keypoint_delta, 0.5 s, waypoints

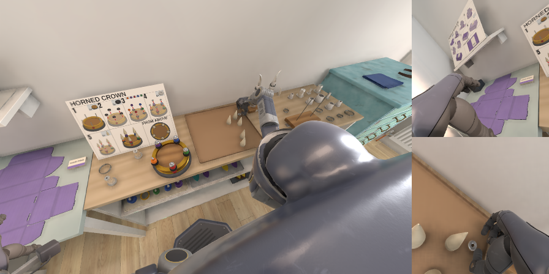R 225 602 685, -2 100 3, -36 -4 93, 17, tips 17 25 106, 17 69 108, 6 43 74, -10 40 66, -21 39 60. L -485 432 21, -46 83 33, 67 56 -49, 96, tips 15 12 123, 21 -106 124, 4 -106 125, -13 -107 122, -28 -104 102. Base. Head -37 52. Camera 634, 0 79 62, 100 0 0

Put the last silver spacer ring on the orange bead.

R499517500498501506501501497t500500500m500500500r500500500l500500500 L500500500 B500500500
